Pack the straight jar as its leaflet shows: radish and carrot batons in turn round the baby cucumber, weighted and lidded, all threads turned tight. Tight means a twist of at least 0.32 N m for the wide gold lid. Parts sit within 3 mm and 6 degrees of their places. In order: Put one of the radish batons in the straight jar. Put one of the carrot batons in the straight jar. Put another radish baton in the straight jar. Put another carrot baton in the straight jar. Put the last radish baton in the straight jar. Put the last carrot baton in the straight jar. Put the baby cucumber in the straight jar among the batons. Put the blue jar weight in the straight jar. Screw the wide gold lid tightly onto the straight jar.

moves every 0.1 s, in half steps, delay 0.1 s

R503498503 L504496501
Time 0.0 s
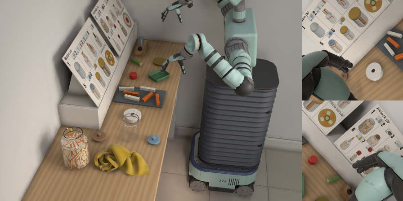C538 R527757762500600500401500513080t513490603i518589604m503590605e567710833 L525769654500600500599500487080t513510603i518411604m503410605e602763617

R504492501 L504492501
R504480501e510478495 L504480501e504480500
R506466502499500502500e517460495 L506466502499500502500e509462499
R508454501e517450494 L508454503e511448500
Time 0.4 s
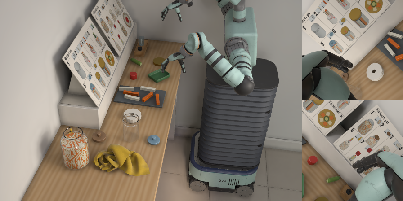C538 R527753762500600500401500513080t513490603i518589604m503590605e569706832 L525766654500600500599500487080t513510603i518411604m503410605e603759616

R508448503e517448494 L508446503e506442500
R503444503e517448494 L504442501e504440501
R499452502e514454492 L501450503e506444500
R499462502e508460495 L499462502e506454500
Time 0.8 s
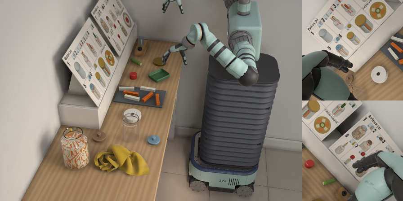C538 R528741762500600500401500513080t513490603i518589604m503590605e574694831 L526754654500600500599500487080t513510603i518411604m503410605e604745617

R501464503e508460496 L499462502e506456500
R501458503e510456495 L501456503e504452500
R503458503e508458495 L503458503e504452500
R503460503e506460496 L504460501e506456500
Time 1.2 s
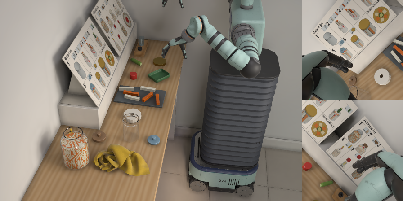C538 R528734762500600500401500513080t513490603i518589604m503590605e575687831 L526747654500600500599500487080t513510603i518411604m503410605e605738617

R501462503e506460496 L504460501e504456500
R501460503e507458494 L501458503e502454501
R501460503e507458494 L499460502e502454501
R501468503e502462494 L501466503500500500500e503460499
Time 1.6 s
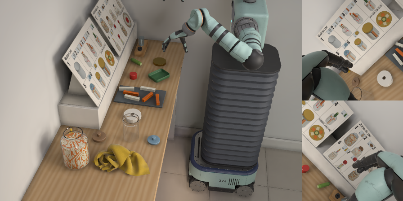C538 R528724762500600500401500513080t513490603i518589604m503590605e578675830 L526737654500600500599500487080t513510603i518411604m503410605e606725617

R501480503e500468496 L503478503e503472499
L501490503
R502498501500500500500
R501498503
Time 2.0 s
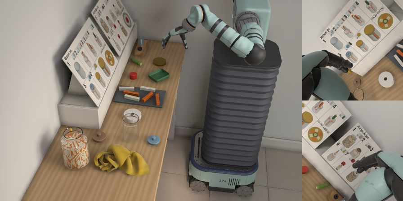C538 R527723762500600500401500513080t513490603i518589604m503590605e577671829 L525735654500600500599500487080t513510603i518411604m503410605e607721616

hold
hold
B500501500
B501504501
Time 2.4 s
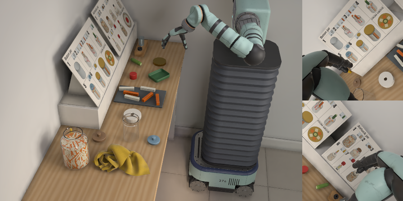C538 R527722762500600500401500513080t513490603i518589604m503590605e577671829 L525735654500600500599500487080t513510603i518411604m503410605e606721616

B504510503
B506518505
B507524507
B509530509
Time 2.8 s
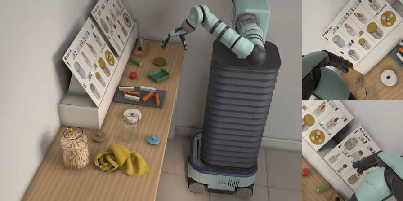C538 R524722755500600500401500511080t513490603i518589604m503590605e573671822 L524734646500600500599500488080t513510603i518411604m503410605e605721609

L501500492 B512536511
B514542513
B515547514
B516552515
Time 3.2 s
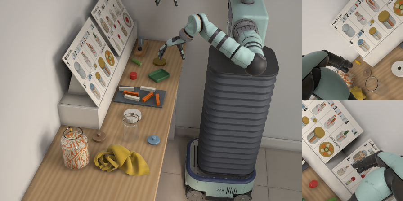C538 R517722736500600500400500508080t513490603i518589604m503590605e565671808 L520735628500600500600500492080t513510603i518411604m503410605e603721596

B517556516
B518559518
B519562519
B520565519
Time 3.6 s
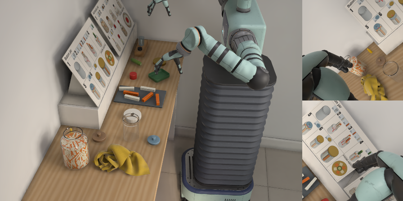C538 R506722702500600500400500502080t513490603i518589604m503590605e548671774 L516735594500600500600500498080t513510603i518411604m503410605e600721565

B520567519
B521567520
B521567520
B520567520
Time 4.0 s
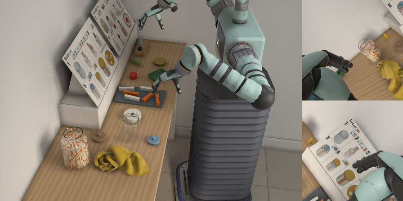C538 R496722665500600500400500496080t513490603i518589604m503590605e535671740 L513735558500600500600500504080t513510603i518411604m503410605e599721535

B520566519
B520564519
B519562519
B518559517
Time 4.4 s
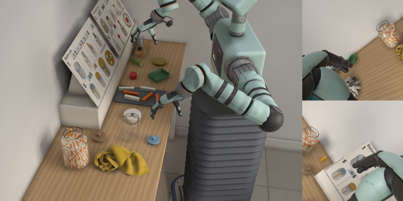C538 R490722634500600500400500491080t513490603i518589604m503590605e526671715 L512735528500600500600500509080t513510603i518411604m503410605e599721513

B517555516
B516551515
B515547514
B513541512
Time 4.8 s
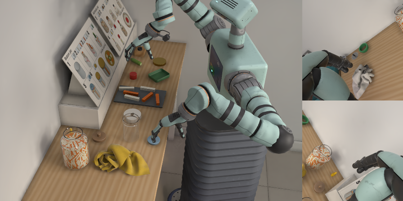C538 R485722601500600500401500486080t513490603i518589604m503590605e515671681 L513735497500600500599500514080t513510603i518411604m503410605e601721483

B511535510
B509529509
B507523507
B505517505
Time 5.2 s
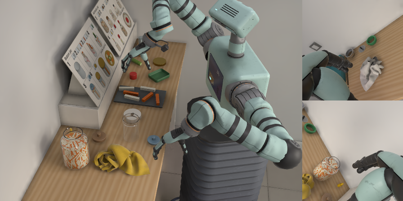C538 R483722584500600500401500483080t513490603i518589604m503590605e512671665 L514735480500600500599500517080t513510603i518411604m503410605e603721470

R504496508 B503510503
hold
hold
hold
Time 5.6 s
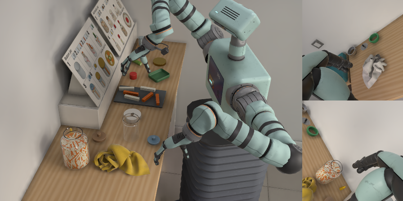C538 R483722582500600500402500482080t513490603i518589604m503590605e511671662 L515735478500600500598500518080t513510603i518411604m503410605e603721467

Rm500499500
Ri498500500m500484499
Ri496500500m500463488
Ri496500500m501453468
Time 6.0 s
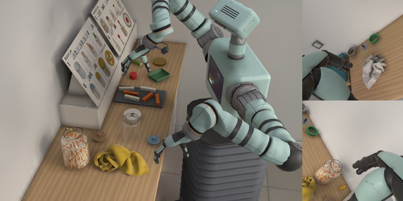C538 R483722582500600500402500482078t513490603i516589604m503572603e511671661 L515735478500600500598500518080t513510603i518411604m503410605e603721467

Ri497500500m502464463
Rm501484473
hold
Rm500498494
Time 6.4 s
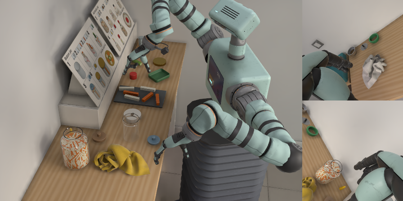C538 R483722582500600500402500482061t513489603i513589604m505537567e511671662 L515735478500600500598500518080t513510603i518411604m503410605e603721467

Rm500499495
Rt500506501i500495501
R502496501t500511501i500489501
R503494503t500512501i500488501
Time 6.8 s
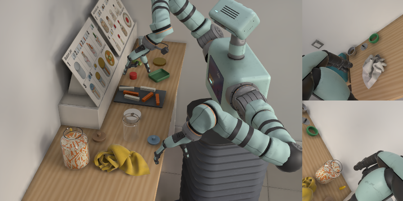C538 R483722582500600500402500482052t513495604i513583605m505536562e511671661 L515735478500600500598500518080t513510603i518411604m503410605e603721467

R502492505t500513500i500487500
Rt500512500i500487500
Rt500512500i500488500
Rt500513500i500488500
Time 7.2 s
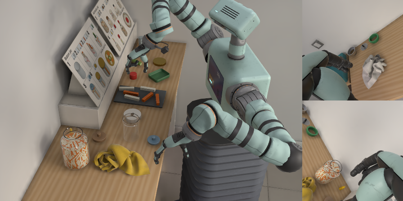C538 R483721582500600500402500482029t513510605i513567605m505536562e511671662 L515735478500600500598500518080t513510603i518411604m503410605e603721467

Rt500511500i500495500
Ri500495500
Rt500502500i500496500
Ri500498500
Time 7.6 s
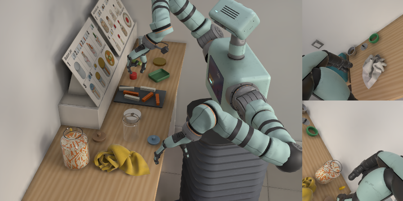C538 R483721582500600500402500482015t513520605i513560605m505536562e511671661 L515735478500600500598500518080t513510603i518411604m503410605e603721467

R504494506t500508498i500491498m500500499
Rt500502500i500499500m500500501
Rt500506499i500494499m500501500
Rt500497501i500503501m500501501
